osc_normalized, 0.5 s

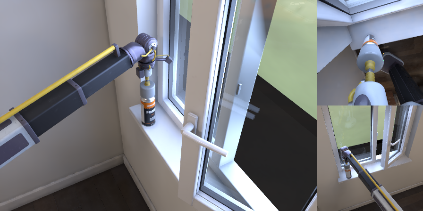R 776 -401 221, 0 0 -100, -70 -71 0, 0. Camera -152 -732 1010, 70 21 -68, 29 -96 0

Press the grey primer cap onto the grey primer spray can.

[0.001, 0.000, -0.186, 0.000, 0.000, 0.000, -1.00]
